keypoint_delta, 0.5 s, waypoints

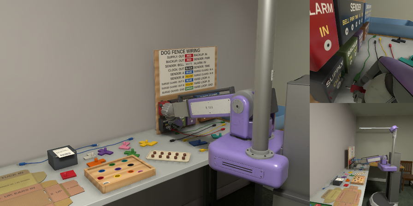R 92 565 1718, -31 83 46, 86 3 51, 0, tips 16 36 121, 16 58 121, 7 32 70, -7 28 64, -17 31 56. Base. Camera 626, -1 22 97, 100 3 0

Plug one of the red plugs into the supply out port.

R491499514503502499503502499t501516494i502488496m500500500r500500499l501500501
